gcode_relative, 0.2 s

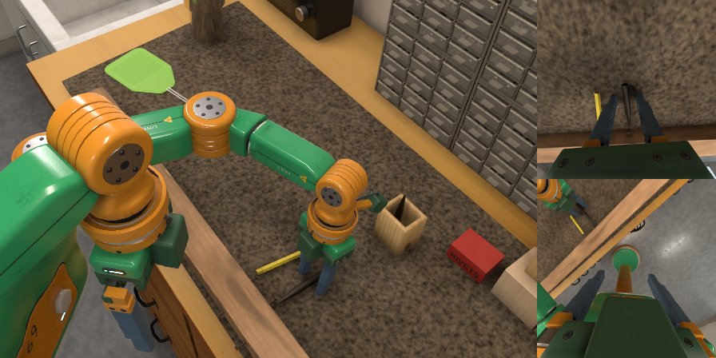R 279 15 300, 0 0 -100, 0 -100 0, 80. L 427 215 18, -10 -7 -99, 71 -71 -2, 34. Camera 432 -201 790, -11 61 -78, 99 17 -1

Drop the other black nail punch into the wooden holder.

T2 G91 G1 X-0.1 Y-0.3 Z-1.2
